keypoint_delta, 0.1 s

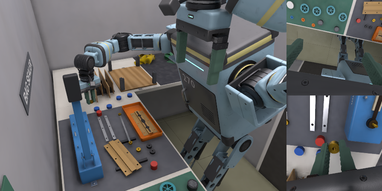R -274 571 882, -1 100 0, -73 -1 -68, 18. L 110 185 416, 0 100 0, -37 0 93, 110. Base. Camera 1529, -1 53 85, 100 1 0

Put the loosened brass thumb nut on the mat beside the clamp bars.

R533510539490500486515500512 L500500500 B500500500
